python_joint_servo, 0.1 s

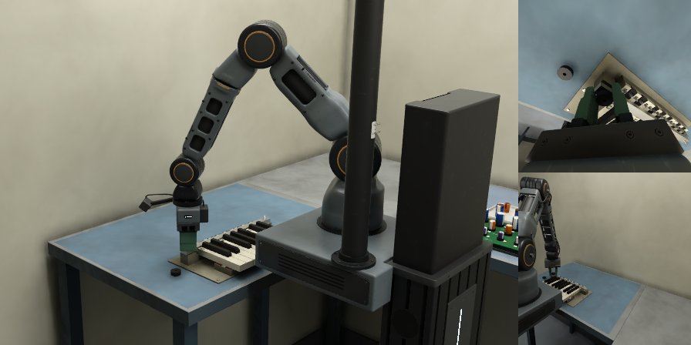R joints -32 36 120 -1 24 164, 385 205 55, 1 0 -100, 75 -66 1, 25. Torso joints 589. Base. Camera -786 1279 735, 63 -71 -30, -75 -67 2
arm.servo_j([-0.565, 0.627, 2.093, -0.012, 0.416, 2.867])
arm.gripper.move(0.025)
torso.move(0.589)
base.move(0.000, 0.000, 0.000)

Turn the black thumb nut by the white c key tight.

arm.servo_j([-0.565, 0.624, 2.092, -0.009, 0.420, 2.644])
arm.gripper.move(0.039)
